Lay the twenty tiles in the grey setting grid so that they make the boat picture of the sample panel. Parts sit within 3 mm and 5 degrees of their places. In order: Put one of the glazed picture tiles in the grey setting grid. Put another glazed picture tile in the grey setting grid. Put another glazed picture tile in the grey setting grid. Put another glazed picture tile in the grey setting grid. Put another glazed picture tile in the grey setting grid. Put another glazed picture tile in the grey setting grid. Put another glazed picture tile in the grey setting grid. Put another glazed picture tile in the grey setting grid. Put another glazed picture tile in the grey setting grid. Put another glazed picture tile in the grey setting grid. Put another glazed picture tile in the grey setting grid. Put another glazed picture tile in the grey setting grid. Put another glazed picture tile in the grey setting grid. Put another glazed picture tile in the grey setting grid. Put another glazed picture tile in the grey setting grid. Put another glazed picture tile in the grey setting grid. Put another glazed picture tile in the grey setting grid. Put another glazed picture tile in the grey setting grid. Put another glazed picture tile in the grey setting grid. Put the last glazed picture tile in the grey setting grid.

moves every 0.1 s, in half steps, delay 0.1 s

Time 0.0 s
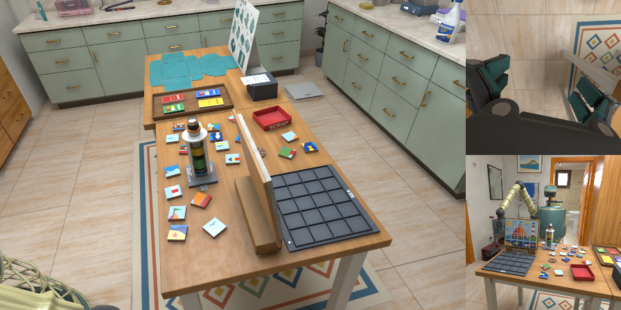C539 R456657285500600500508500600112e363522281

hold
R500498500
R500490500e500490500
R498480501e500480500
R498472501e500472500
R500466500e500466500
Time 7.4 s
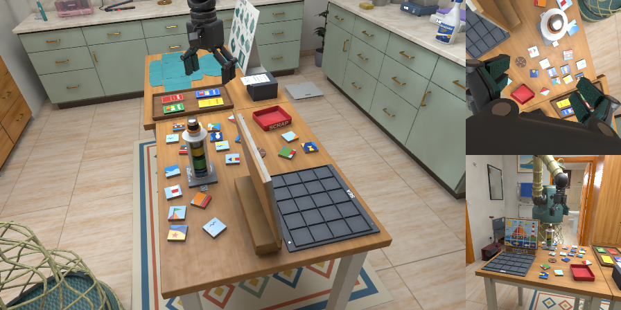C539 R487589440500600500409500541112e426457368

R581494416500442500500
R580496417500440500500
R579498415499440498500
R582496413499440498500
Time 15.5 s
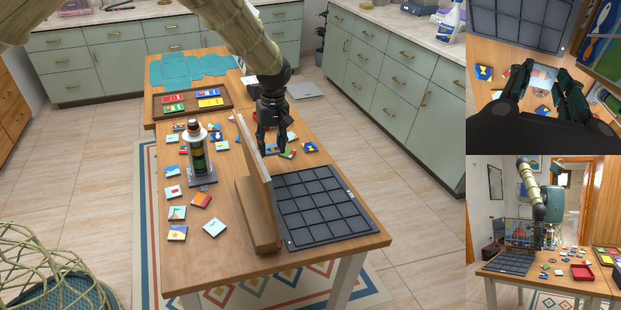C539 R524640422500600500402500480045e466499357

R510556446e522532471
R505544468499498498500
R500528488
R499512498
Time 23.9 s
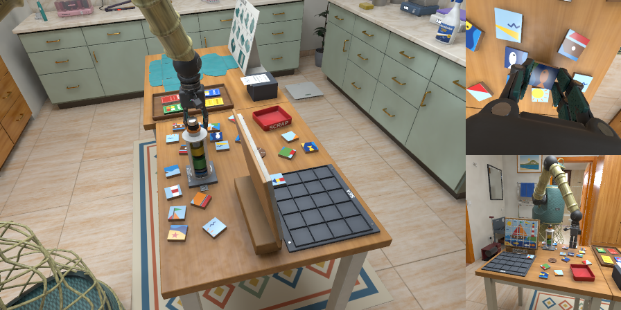C539 R465646473500600500400500502045e438491407

R604496447500576500500
R605498446500588500500
R605498446499594498500e517512489
R601500446499596498500e514516496
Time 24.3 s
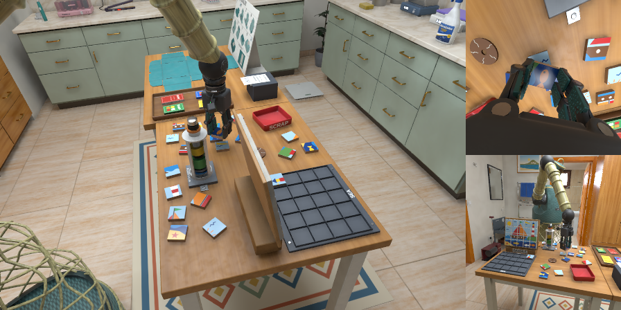C539 R487645462499600501419499558045e443493402

R599500447499598498500
R594498450499596498500
R593498452499598498500
R594500450499598498500
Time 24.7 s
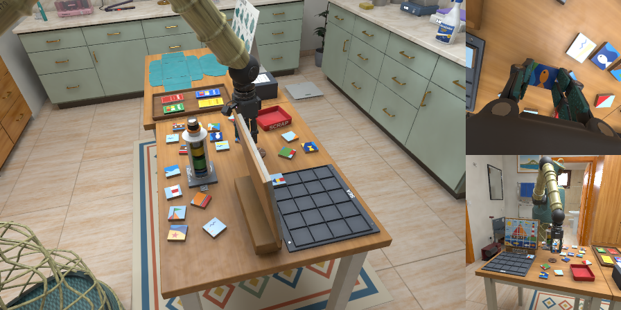C539 R509645450500600500479500598045e445497403

R594500450499596498500
R598498448500598500500
R599500447500596500500
R604500444499596498500
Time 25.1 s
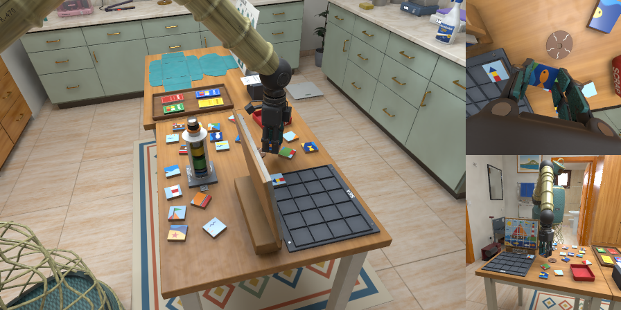C539 R533645437499600500558501581045e450507405

R605500446499590498500
R600500449501576497500
R590502451501560497500
R570508461499544498500
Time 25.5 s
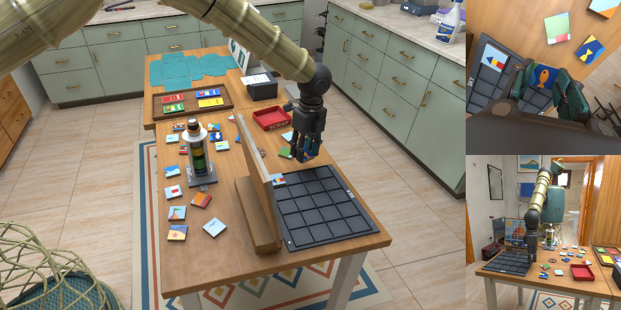C539 R554646426499600500593501536045e457520403

R551516472499530498500
R528522484499514498500
R511518495501506497500
R502510499
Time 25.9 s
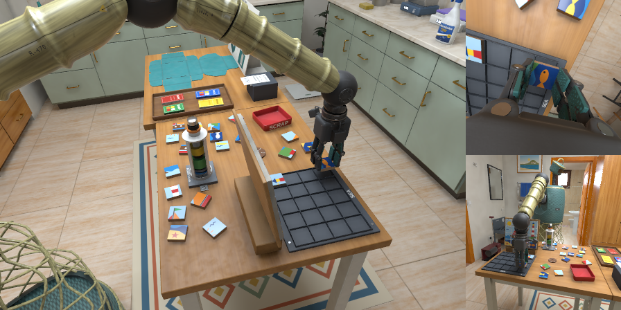C539 R562650422500600500598500521045e461529402

R497504499
hold
hold
hold
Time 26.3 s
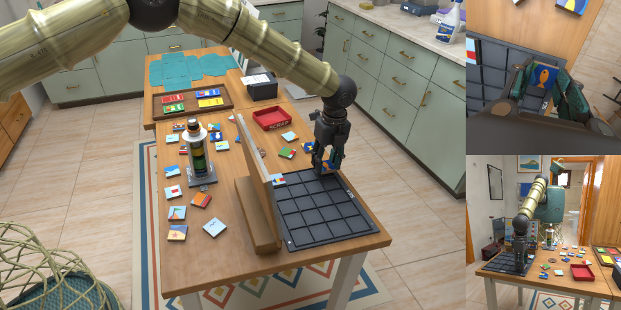C539 R562651422500600500598500521045e461529402

hold
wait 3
R498500504
R494500506
R494504506
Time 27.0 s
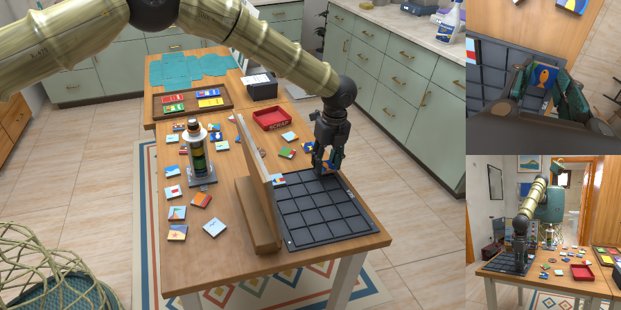C539 R562651422500600500598500521045e461529402

R497508502
R500514500
R499516498
R497514499
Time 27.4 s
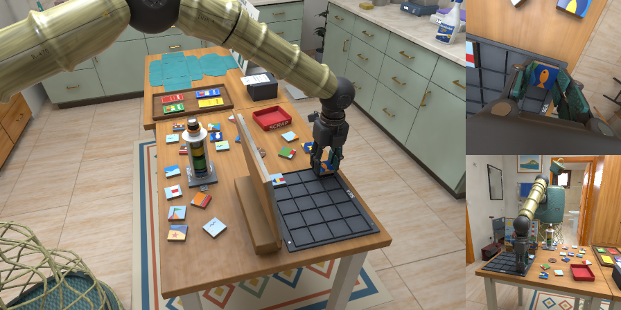C539 R562653423500600500598500521045e462531402

R498510501
hold
R500502500
hold
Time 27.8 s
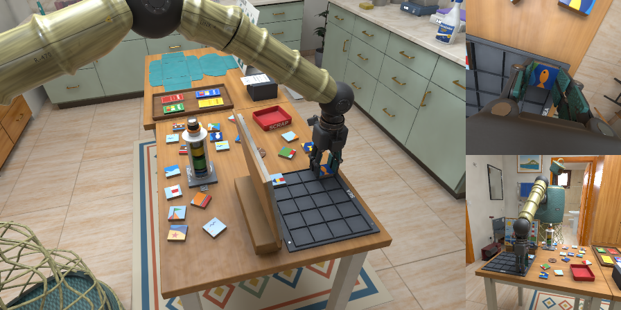C539 R561656423500600500598500521045e462532402

R500500500500500500500
hold
hold
R498498501500500500510
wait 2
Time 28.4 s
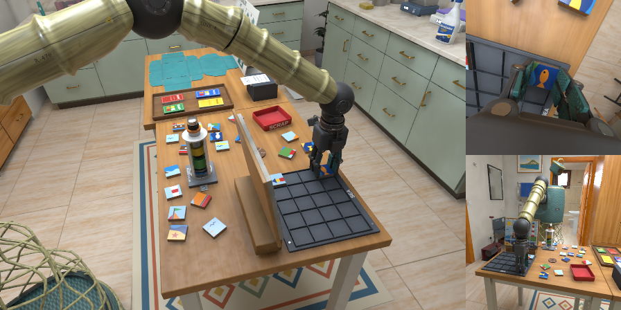C539 R561656423500600500598500521050e462532402

hold
hold
hold
R500486500
R498470501
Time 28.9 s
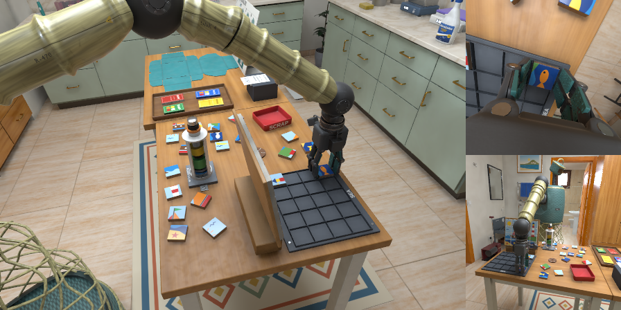C539 R562655423500600500598500521055e462532402

R488448508500498500500
R475434516500494500500
R450432533500486500500
R424436545500476500500
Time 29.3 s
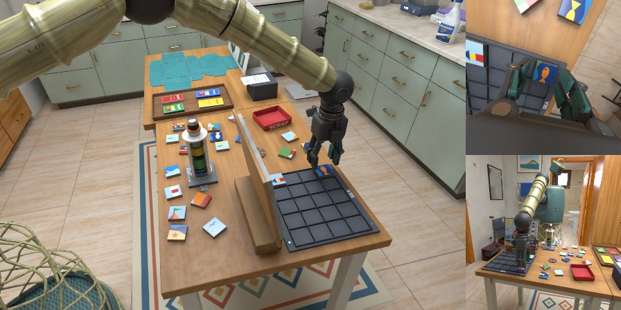C539 R558644425500600500597500525055e457519404

R409436547498470501500
R401432543498464501500
R394432536498460501500
R392432525498456501500
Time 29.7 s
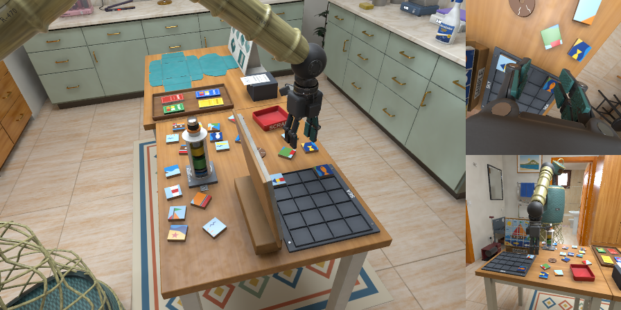C539 R538630435501600500588499547055e442498408

R392434518501454502500
R392434511499452503500
R388434504499448503500
R387434499498448501500
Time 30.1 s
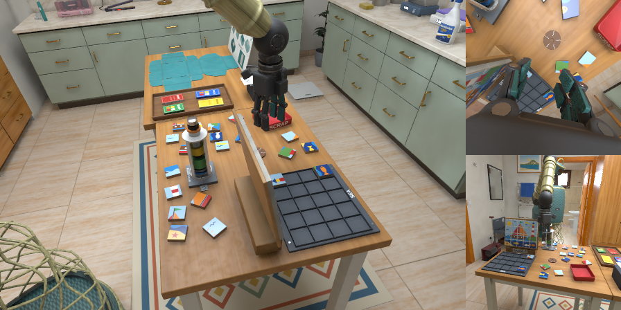C539 R515616438501600500567499575055e427477403

R387432492498448501500
R388434489499448503500
R390444488499448503500
R390458486499448503500e446436440
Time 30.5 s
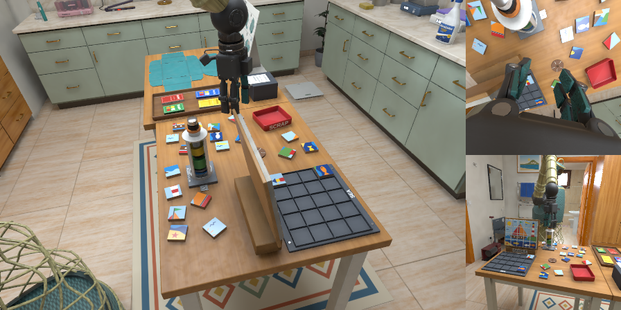C539 R488601436501600500528499596055e412459393

R385476484499448503500e453446442
R376492483499446503500e454454449
R380500485498452501500e458464461
R391504490498460501500
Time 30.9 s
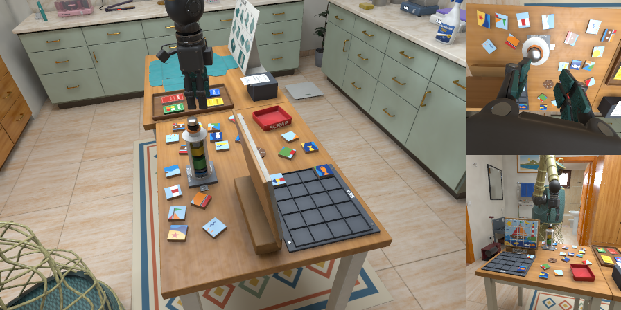C539 R466598433501600500495500600055e401449382

R415520494499470503500
R436544497499478503500
R454578499499486503500
R464606500499490503500
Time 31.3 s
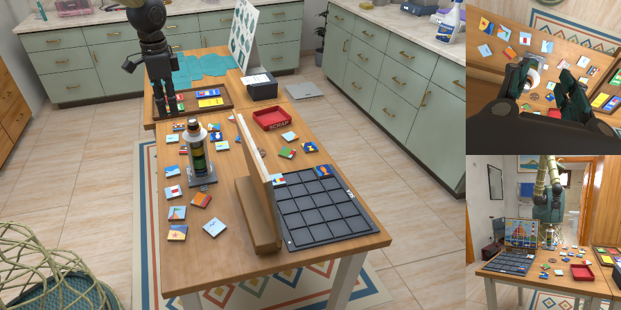C539 R449604431501600500474500597055e400449384

R469618501500492500500
R474620500500494500500
R474618500500494500500
R477616501
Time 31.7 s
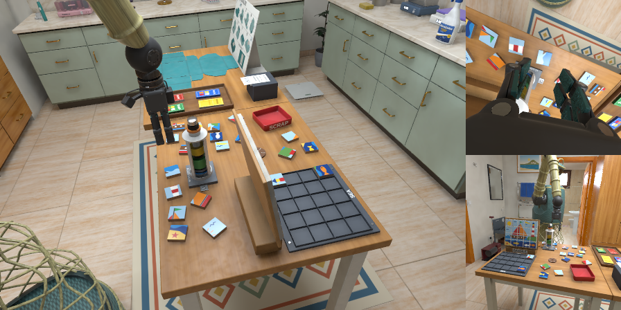C539 R442633431500600499468501595055e412463400

R489600498502496499500
R503578493
R509550492
R508528495
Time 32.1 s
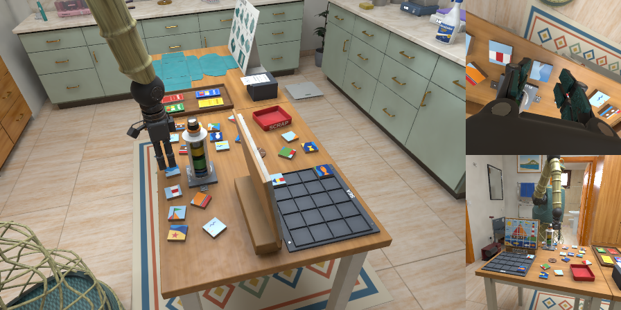C539 R441651430500600500466500594055e421476409

R503512498
hold
hold
hold
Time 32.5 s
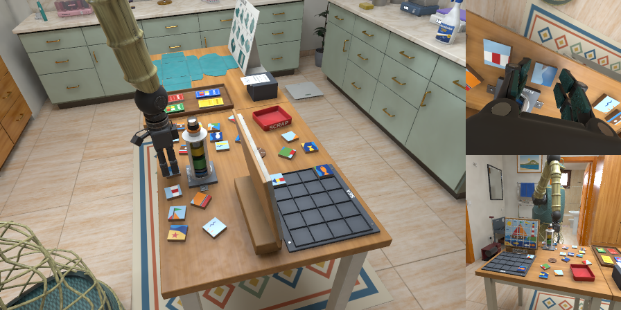C539 R442653430500600500466500594055e422477409

hold
R502502503
R505504504500498500500
R505508504
R505512504
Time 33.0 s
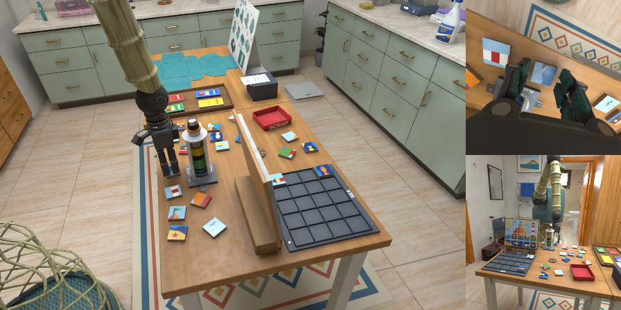C539 R443653431500600500466500594055e423478410

R502516503
R501518502
R500514500
R500508500
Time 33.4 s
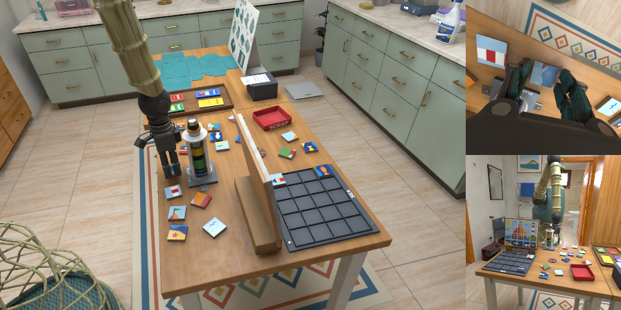C539 R443657431500600500466500594055e425481412

hold
hold
R497500499500500500475
hold
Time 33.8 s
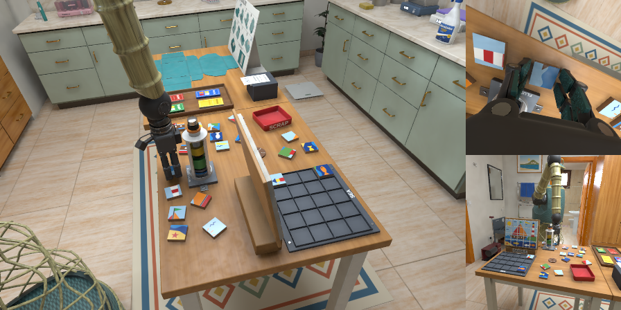C539 R443657431500600500466500594055e425482412

hold
hold
hold
hold
R498486501
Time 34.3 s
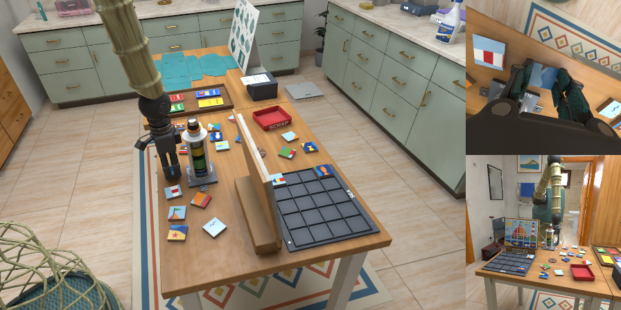C539 R443658431500600500466500594045e425482412

R497466502
R491438504
R489412505500502500500
R497392499500504500500
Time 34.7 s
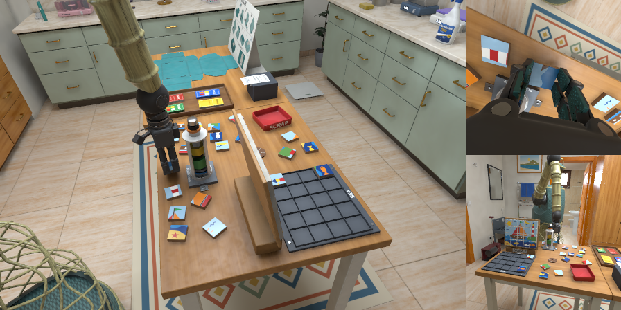C539 R442648432500600500466500594045e418472406

R510378493500504500500
R520374490498504501500
R523372487498506501500e449426411
R527372487498508501500e451434410
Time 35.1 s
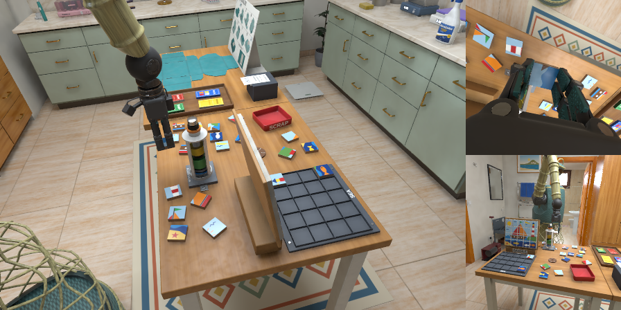C539 R444621430501600500469500595045e405453389

R535378484500510500500e450444420
R552396478500516500500e465462435
R571416470498522501500e484478450
R594438460498532501500e505492468
